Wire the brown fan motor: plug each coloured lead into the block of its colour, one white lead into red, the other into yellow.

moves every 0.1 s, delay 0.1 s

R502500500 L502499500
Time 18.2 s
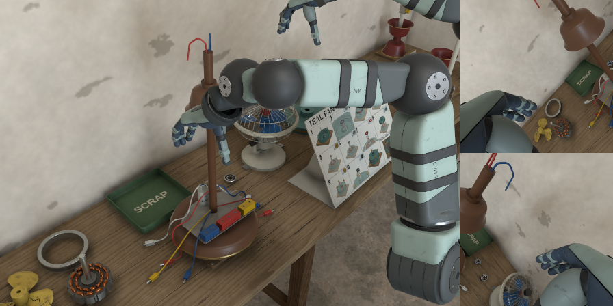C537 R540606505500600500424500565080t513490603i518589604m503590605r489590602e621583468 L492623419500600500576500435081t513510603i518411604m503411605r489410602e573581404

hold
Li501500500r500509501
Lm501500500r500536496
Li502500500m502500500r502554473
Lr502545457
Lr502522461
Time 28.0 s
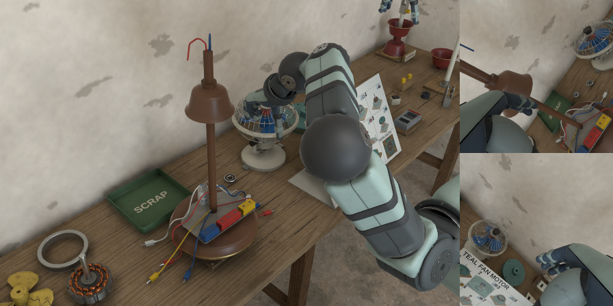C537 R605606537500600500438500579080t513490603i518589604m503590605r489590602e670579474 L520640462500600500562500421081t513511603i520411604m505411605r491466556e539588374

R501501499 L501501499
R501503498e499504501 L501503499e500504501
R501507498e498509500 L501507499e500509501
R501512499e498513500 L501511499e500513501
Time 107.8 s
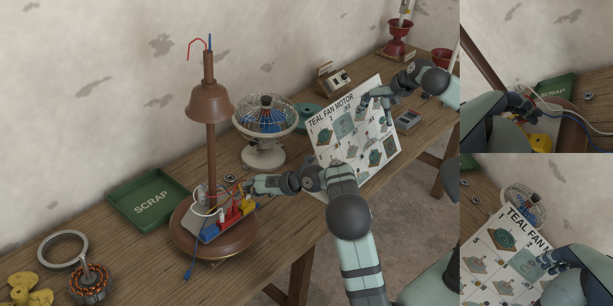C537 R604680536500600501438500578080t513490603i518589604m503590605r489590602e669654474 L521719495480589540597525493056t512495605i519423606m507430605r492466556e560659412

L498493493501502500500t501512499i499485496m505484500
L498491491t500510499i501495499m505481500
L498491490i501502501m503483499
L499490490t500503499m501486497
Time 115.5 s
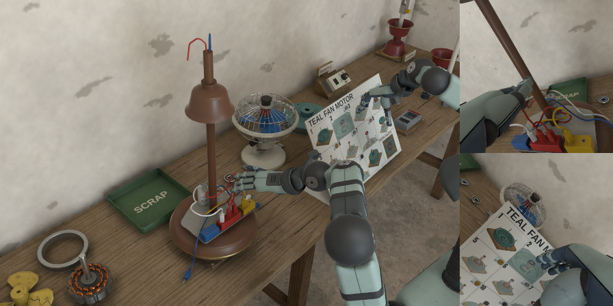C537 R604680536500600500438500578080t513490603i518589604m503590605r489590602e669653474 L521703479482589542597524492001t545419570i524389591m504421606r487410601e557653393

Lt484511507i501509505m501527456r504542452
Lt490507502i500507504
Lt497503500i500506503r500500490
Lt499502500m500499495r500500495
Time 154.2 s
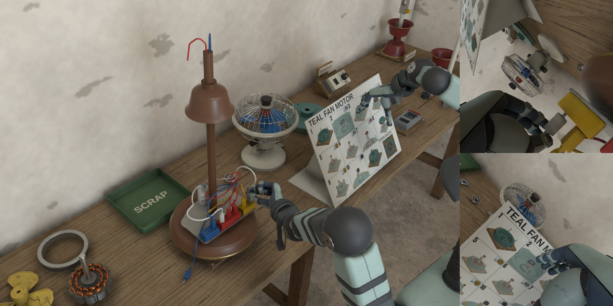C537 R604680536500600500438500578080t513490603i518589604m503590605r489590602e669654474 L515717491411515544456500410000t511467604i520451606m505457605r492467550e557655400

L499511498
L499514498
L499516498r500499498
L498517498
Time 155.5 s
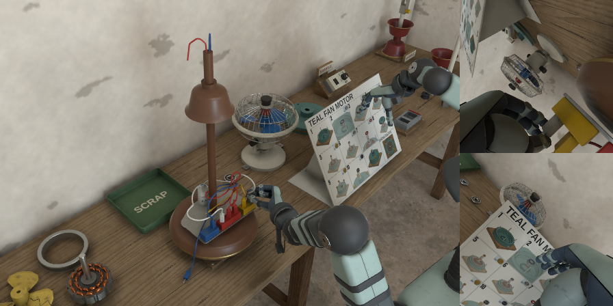C537 R604681536500600500438500578080t513490603i518589604m503590605r489590602e669654474 L515719492411515544456500410000t510467604i520451606m505458605r492464547e557655400

Lt503489496
Lt501490497i498508497m499504498
Lt500494498i498507498m499502499
Lt499496499r500501501
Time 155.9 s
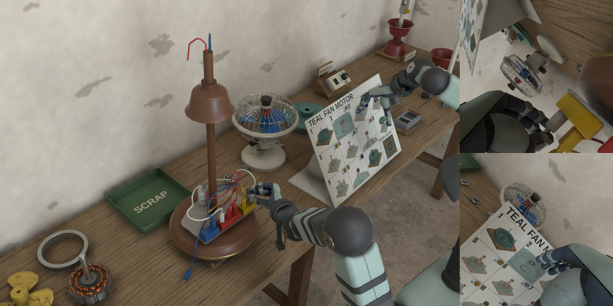C537 R604681536500600500438500578080t513490603i518589604m503590605r489590602e669654474 L515717491411516544456500410000t515465604i521452606m505458605r492464547e558655399

Li499504499r500501502
L501499499r500501503
L502499500
hold
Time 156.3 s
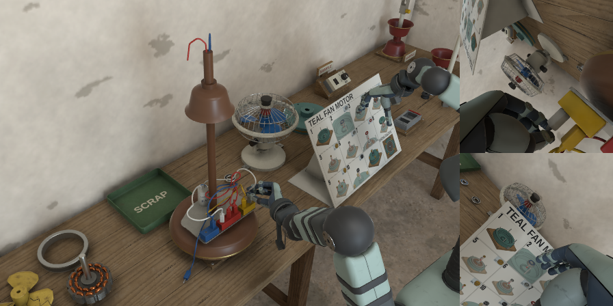C537 R604681536500600500438500578080t513490603i518589604m503590605r489590602e669654474 L515717491411516544456500410000t516466605i520452606m505458605r492465549e558654399

L501499499
hold
hold
L500507499
L500514498t497493497i499505498
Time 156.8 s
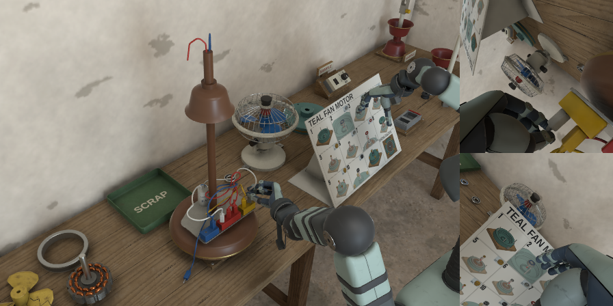C537 R604681536500600500438500578080t513490603i518589604m503590605r489590602e669654474 L515717492411515544456500410000t516466605i520452606m505458605r492465550e558655400

L500513498t498491497i499506498m500502499r500500499
L500512498t499489496i499507498m500503499r500499498
Lt500487495i499508497m500503498
Lt501485494m500504498r500499498
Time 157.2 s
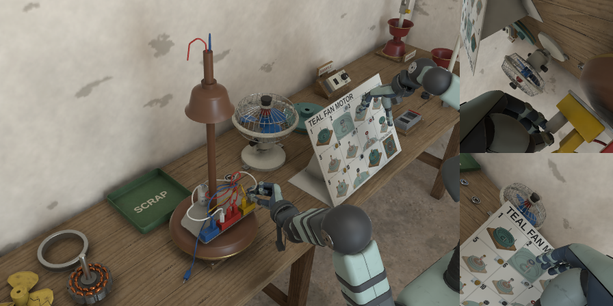C537 R604681536500600500438499578080t513490603i518589604m503590605r489590602e669654474 L515719492411514544456501410000t512466604i520452606m505460604r492464549e557656401

L500508498t503484494i498510496
Lt503482493i498511496m500504498
L500506498t503485494i498510496m500502498
L501502499t502498498i500500499m500492501r500501503
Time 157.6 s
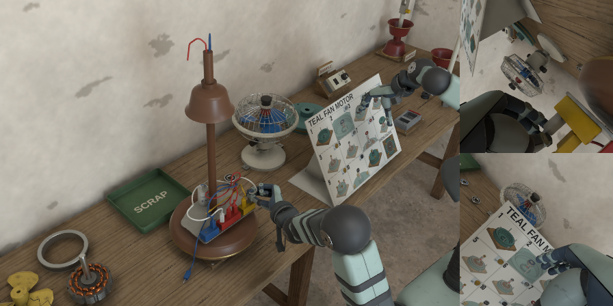C537 R604681536500600500438500578080t513490603i518589604m503590605r489590602e669654474 L515719492411514544456501410000t512466604i520451606m505460603r492464547e557655401

L503499498t501514500i501489499m500480502r500501504
L508498496t501520500i501486499m500476502r500503506
L512497492500499500500t500521500i499485499m500479501r500502506e507496496
L513497486501498499500t500512500i499492500m500490500r500501504e511495495
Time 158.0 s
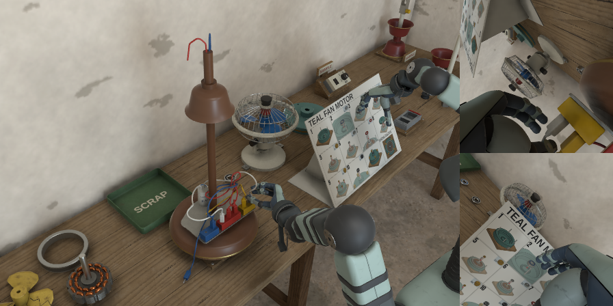C537 R604681536500600500438500578080t513490603i518589604m503590605r489590602e669654474 L518718490411515543456500410032t513482604i521438605m505438605r492467553e560654400

L510499480502496498500t500504500m500497500e516494495
L504503475502493497500e518495498
L495507472503490495500
L486509470505487494500
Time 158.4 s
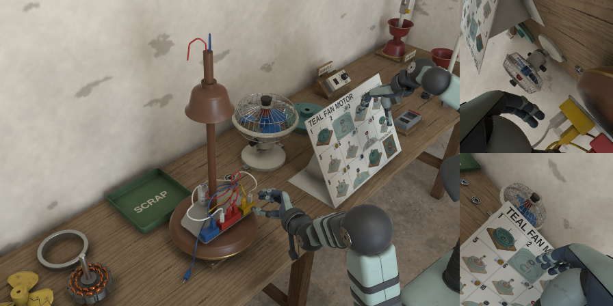C537 R604680536500600500438500578080t513490603i518589604m503590605r489590602e669654474 L519719480408519535466506406039t513486604i520435605m505435605r492466555e567652398

L479510468506485493500
L477508467507485491500
L475506465509484490500
L472504463510483489500
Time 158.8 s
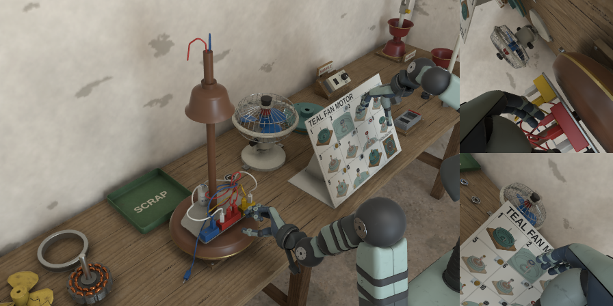C537 R604681536500600500438500578080t513490603i518589604m503590605r489590602e669654474 L510723464405527516489519402039t513486604i520435605m505435605r492466555e574652404

L469503464510482488500
L465503465511482486500
L463503469512482485500
L462504475512482483500
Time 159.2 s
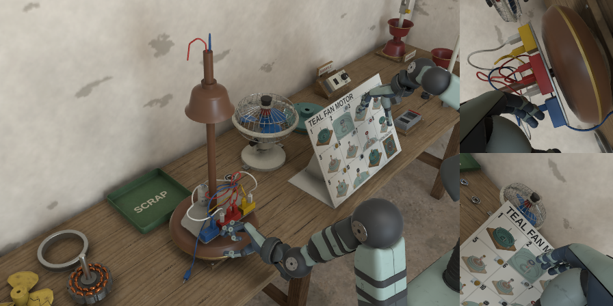C537 R604681536500600500438500578080t513490603i518589604m503590605r489590602e669654474 L495725448411545497521535409039t513486604i520435605m505435605r492466555e568652399

L463505481512483483500
L465506487512484482500e471505483
L469507492511485482500e473506487
L473509495511485481500
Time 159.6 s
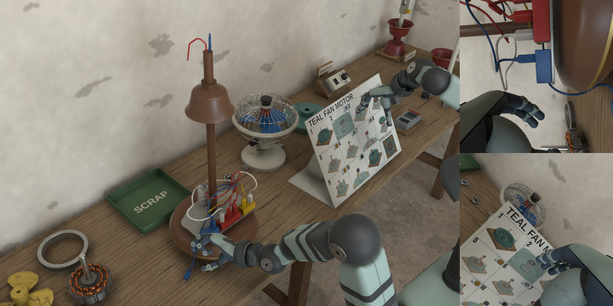C537 R604681536500600500438500578080t513490603i518589604m503590605r489590602e669654474 L480729441428569487552540425039t513486604i520435605m505435605r492466555e556653391

L477510498511485481500
L482511500511485481500
L486512501511486481500
L490513501510487480500
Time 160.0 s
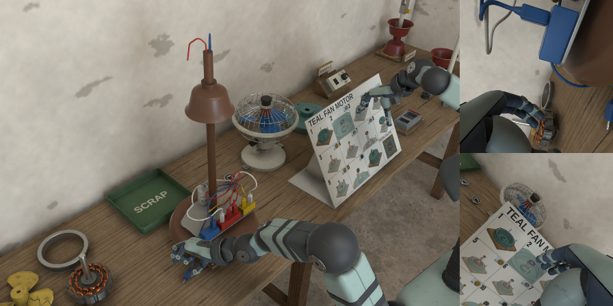C537 R604681536500600500438500578080t513490603i518589604m503590605r489590602e669654474 L472735441455588487578532447039t513486604i520435605m505435605r492466555e548657390

L493514501510487480500
L495516500509487481500
L496516500508488483500
L498515500506491486500
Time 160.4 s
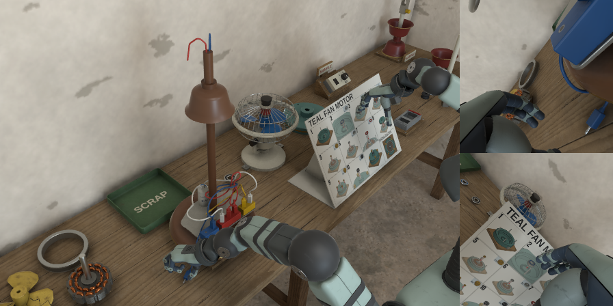C537 R604681536500600500438500578080t513490603i518589604m503590605r489590602e669653474 L470743442484599495594514468039t513486604i520435605m505435605r492466555e540661389

L500512499504494490500
L500509499503496494500
L500506499501498497500
hold
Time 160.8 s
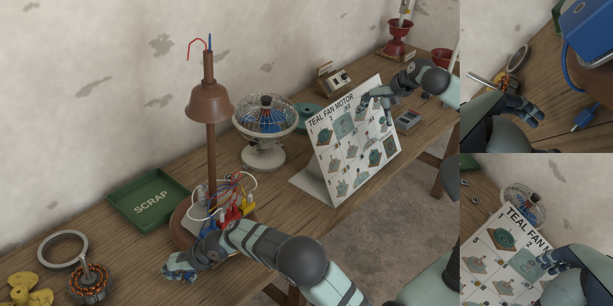C537 R604681536500600500438500578080t513490603i518589604m503590605r489590602e669653474 L470748441495600499597504475039t513486604i520435605m505435605r492466555e536664389

L501499500500500500500
hold
hold
L502503505500502500500t500496500i500503500m500503500
L503507511499503501500t500494500i500505500m500505500
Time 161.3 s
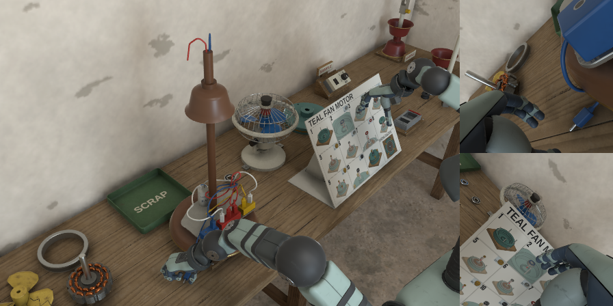C537 R604680536500600501438500578080t513490603i518589604m503590605r489590602e669653474 L470748442496600499596504474038t513486604i520435605m505435605r492466555e536664390

L504511516499503501500i500505500
L505513519499503501500t500496500i500505500m500504500
L505513517499502500500t500496500i500505500m500504500
L504512513500501500500i500505500m500504500
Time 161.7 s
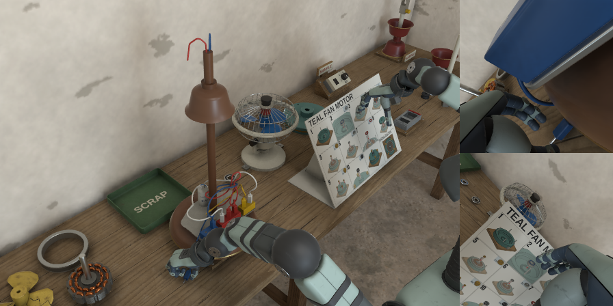C537 R604681536500600500438500578080t513490603i518589604m503590605r489590602e669653474 L472754450495600497595504470026t513480604i520442605m505441605r492466555e535667397

L503509507t500496500i500505500m500504500
L502505503t500496500i500505500m500504500
L501502501t500496500i500505500m500504500
Lt500496500i500506500m500504500
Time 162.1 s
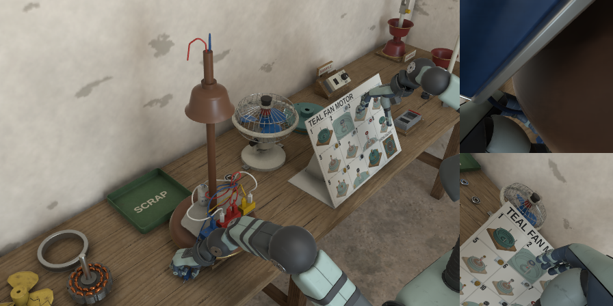C537 R604680536500600501438500578080t513490603i518589604m503590605r489590602e669653474 L472757452494600498595505470017t512476604i520448605m505446605r492466555e534669400

Lt500495500i500506500m500504500
Lt500495500i500506500m500504500
Lt500495500i500506500m500505500
Lt500499499i500501499m500505500
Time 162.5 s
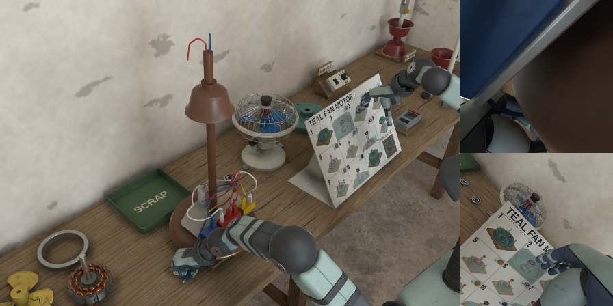C537 R604681536500600500438500578080t513490603i518589604m503590605r489590602e669653474 L472757453494600498595505469010t512474605i520453606m505450605r492466555e534669400

Lm500503500
Lt501490498i499506498m500502499
Lt502483495i498509497m500504497r500500498
Lt503479493i497511497m500506496
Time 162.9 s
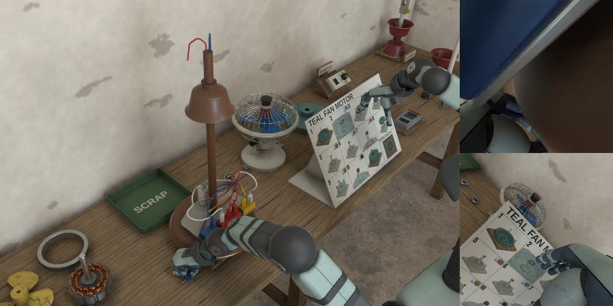C537 R604681536500600500438500578080t513490603i518589604m503590605r489590602e669653474 L472757453494600498595505469008t512473605i521454606m505452605r492466555e534669400

L500501499m500507496r500500497
hold
Li498511496r500500498
Lr500500498
hold
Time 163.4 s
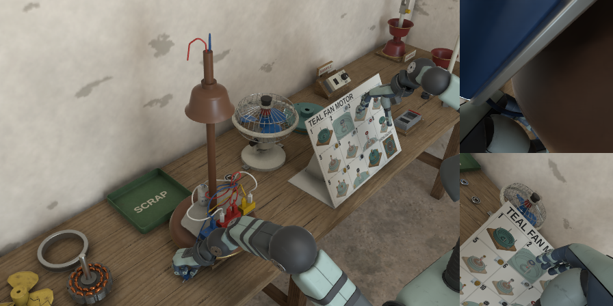C537 R604681536500600500438500578080t513490603i518589604m503590605r489590602e669653474 L472757453494600498595505469007t512472605i520454606m506452605r492466552e534669400

L501497499501499501500r500500498
L501492498503498501500
L501485498506497503500r500499498
L501480497509495506500
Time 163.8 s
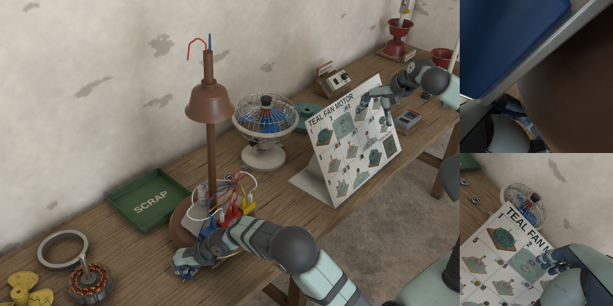C537 R604681536500600500438500578080t513490603i518589604m503590605r489590602e669654474 L472755452493600501596507472007t512472604i520454606m506452605r492466550e535667397

L502475497514493508500
L503472497518492510500
L503471497520491511500t503481493r500499499
L504472497522491512500e504495485
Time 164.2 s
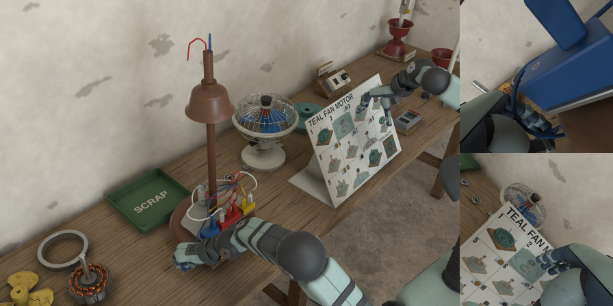C537 R604681536500600500438500578080t513490603i518589604m503590605r489590602e669653474 L472744452478595522596525486007t511472604i520454606m506452605r492465548e538663390

L504473497523492513500e503497488
L504474496523492513500e503498494
L504474496523494512500e503498498
L505474496524495511500e502498501
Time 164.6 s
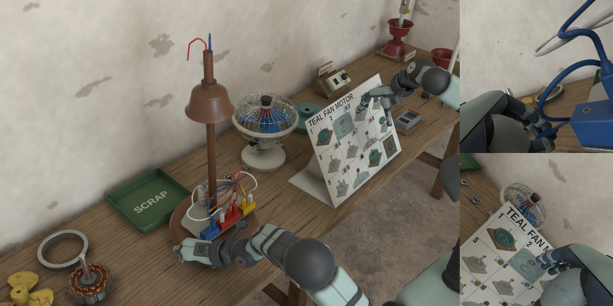C537 R604681536500600500438500578080t513490603i518589604m503590605r489590602e669654474 L473731452456576548589545510007t511472604i520454606m506451605r492464548e540661385

L506474495525497510500
L507476494526499509500
L509480493526501506500
L512485494525503503500
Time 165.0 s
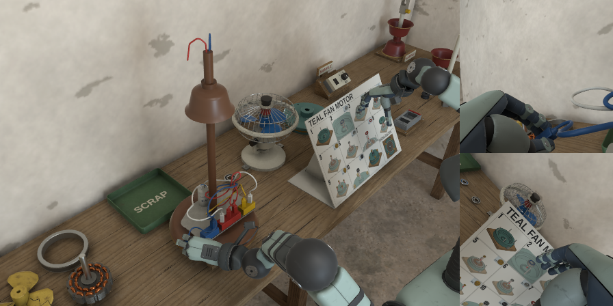C537 R604681536500600500438500578080t513490603i518589604m503590605r489590602e669654474 L476720450445546569581550531007t511472604i520454606m506451605r492464548e540661385

L514490494524505500500
L515496496522507496500
L515501497519507493500
L515504498516507492500e499501492
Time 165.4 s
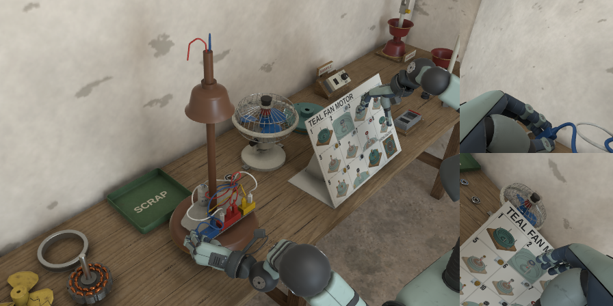C537 R604681536500600500438500578080t513490603i518589604m503590605r489590602e669654474 L482715449452519585585536540007t511472604i520454606m506451605r492464548e535664381

L513505500512507492500e518487504
L511505501508506493500e533478518
L509504501505504493500e536480527
L507502502505504493500e532486528
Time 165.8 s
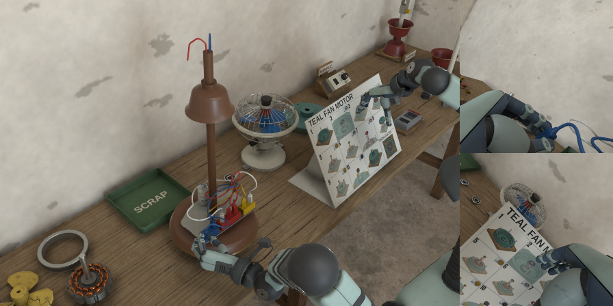C537 R604681536500600501438500578080t513490603i518589604m503590605r489590602e669654474 L487718449461509592591520537007t511472604i520454606m506451605r492464548e546657387

L505502502505504493500e523492524
L504502502504504493500e516496518
L503501504504503493500e506499509
L501499508504503494500e499501502
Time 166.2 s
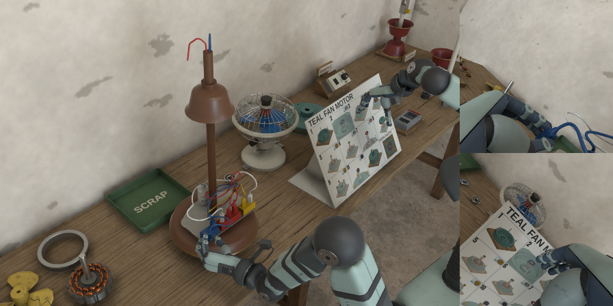C537 R604681536500600500438500578080t513490603i518589604m503590605r489590602e669653474 L489718450466506594594508533007t511472604i520454606m506451605r492464548e554655395

L499499513503502496500e496503503
L497500515502501497500e496504506
L496499516502501498500
L496499514
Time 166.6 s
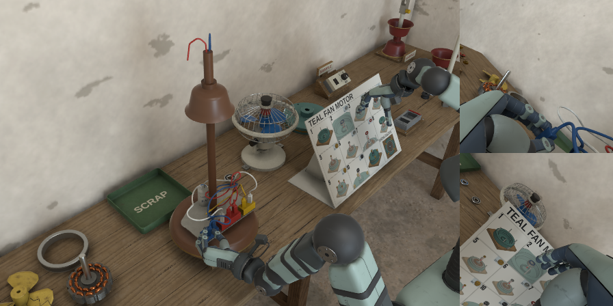C537 R604681536500600500438500578080t513490603i518589604m503590605r489590602e669654474 L488718457469504595595501531007t511472604i520454606m506451605r492464548e552656397

L498499509
L499499505
L499499502
L500499500
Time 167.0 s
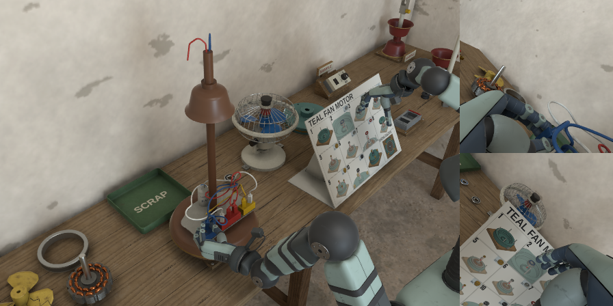C537 R604681536500600500438500578080t513490603i518589604m503590605r489590602e669654474 L486718461469504595595500531007t511472604i520454606m506451605r492464548e551657398

hold
hold
L501499500501500496500
L501500500502500492500
L501500500502500492500
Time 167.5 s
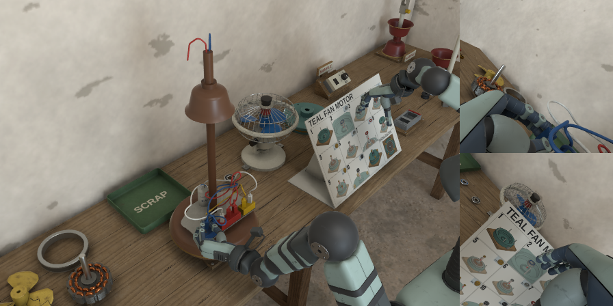C537 R604681536500600500438500578080t513490603i518589604m503590605r489590602e669654474 L486718461469504595595496531007t511472604i520454606m506451605r492464548e551656396

L501500499501500494500
L501501499
L500503499500500499500
L500504500
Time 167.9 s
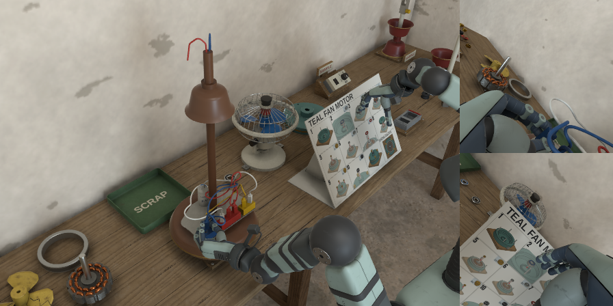C537 R604681536500600500438500578080t513490603i518589604m503590605r489590602e669654474 L486719461470504595594489531007t511472604i520454606m506451605r492464548e551656395

L500503500
hold
hold
L500499499
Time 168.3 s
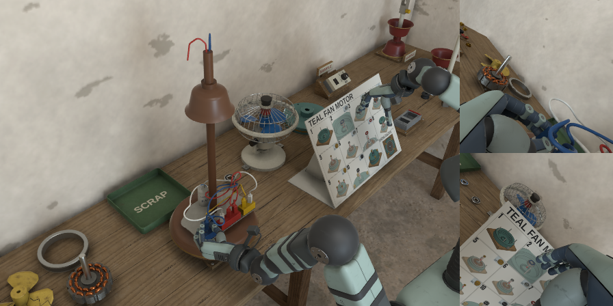C537 R604681536500600500438500578080t513490603i518589604m503590605r489590602e669654474 L486720461470504595595489531007t512472604i520454606m506451605r492464548e550657396

L500496499
L500496500
L499497500
L500500500
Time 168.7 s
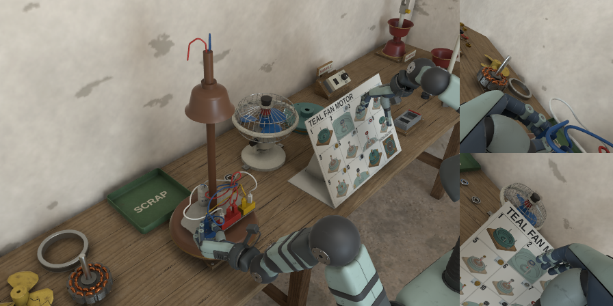C537 R604681536500600500438500578080t513490603i518589604m503590605r489590602e669654474 L486719461470504595594488531007t511472604i520454606m506451605r492464548e551656395

L500502500
L500503500
L500503500
L500502499
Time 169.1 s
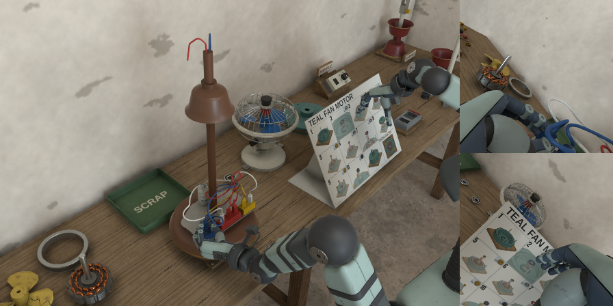C537 R604681536500600500438500578080t513490603i518589604m503590605r489590602e669654474 L486720461470504595594488531007t511472604i520454606m506451605r492464548e550657396

hold
hold
hold
L501502499
L501504498t502481494r500499499
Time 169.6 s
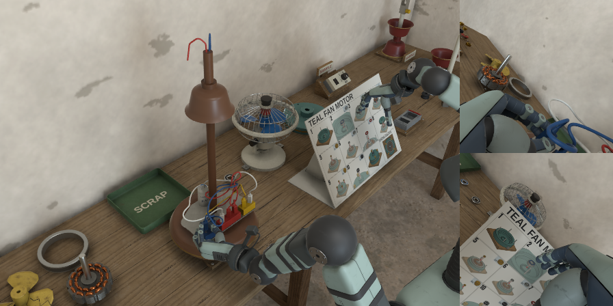C537 R604681536500600500438500578080t513490603i518589604m503590605r489590602e669654474 L485720461470504595594488531007t512472604i520454606m506451605r492464548e550657396

L501506498
L501508499
L501507499
L501504499
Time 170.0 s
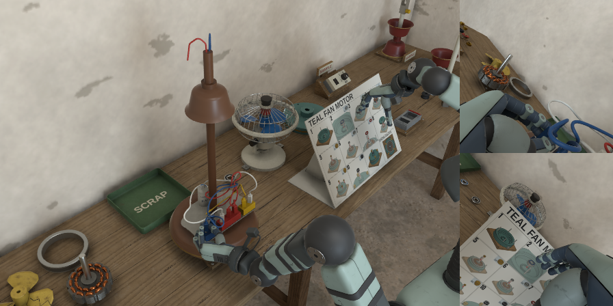C537 R604681536500600500438500578080t513490603i518589604m503590605r489590602e669654474 L486722461470504595595489531007t512472605i520454606m506451605r492464547e548658397

hold
hold
L501501499t500486495i498509496m499506497
L501498499499500500500t500495499i499503499m500502499
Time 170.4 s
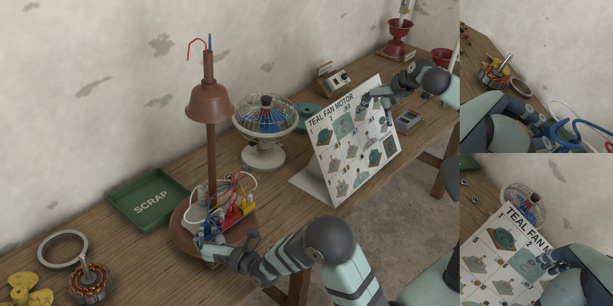C537 R604681536500600500438500578080t513490603i518589604m503590605r489590602e669654474 L486722461470504595595489531007t512472605i521454606m506451605r492464547e549658396

L501494500496500502500t500501500i500499500m500499500
L501490501492500504500
L501487502491500505500t501501500i500499500m500499500
L501487502491501505500i500499500m500499500
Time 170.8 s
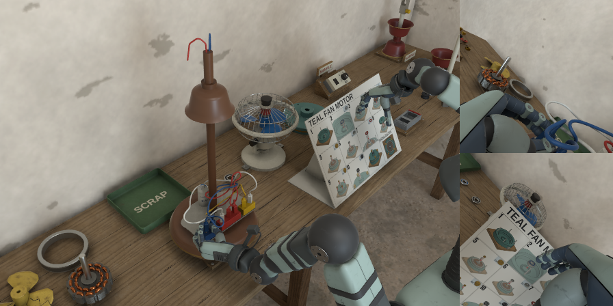C537 R604681536500600500438500578080t513490603i518589604m503590605r489590602e669654474 L486719462469511595595494531010t511474605i521452606m506450605r492464547e554655396

L500492501494501503500t501503500i500497500m500497500
Lt501504500i499494500m500495500r500501502
Lt500502499i499494499m500496500r500502505
Lt500500499m499499500r500502506
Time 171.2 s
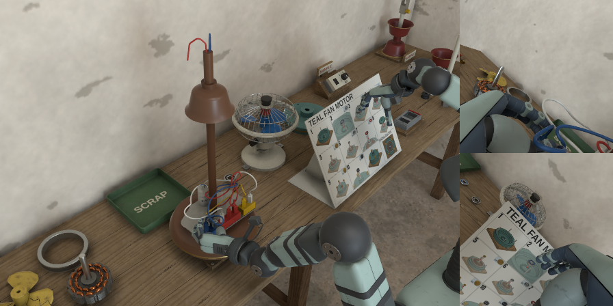C537 R604681536500600500438500578080t513490603i518589604m503590605r489590602e669654474 L486717462470517594595500531017t512476605i520449606m506446605r492464548e555654395

Lt500495499i500506499m499502500r500502507
Lt500494500i500506500m499505500
Li500506500m500505500r500500503
Lt500496500i500506500m500505500
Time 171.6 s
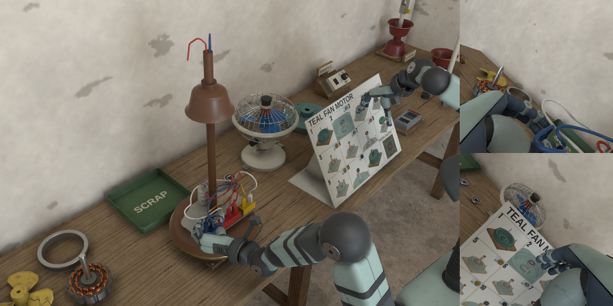C537 R604681536500600500438500578080t513490603i518589604m503590605r489590602e669654474 L486717462470516594595500531010t512472604i520451606m505448605r492467555e555654395

Lt500496500i500506500m500505500
Lt500496500i500506499m500503500
Lt500501500i500507498m500500499
L501500500t500494498i499504498m500504498
